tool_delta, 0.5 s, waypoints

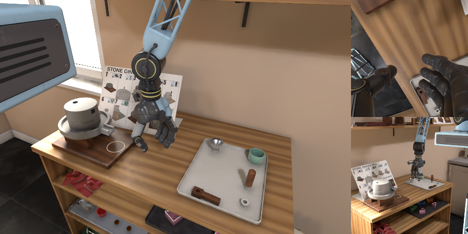R -64 442 567, 1 100 3, 79 -3 61, 46, tips 0 -38 176, 30 32 178, 0 32 178, -30 32 178. Camera 596, 1 51 86, 100 -2 0

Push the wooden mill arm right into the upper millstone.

R387543536500499461501t500502500i500501500m500502500r500501500
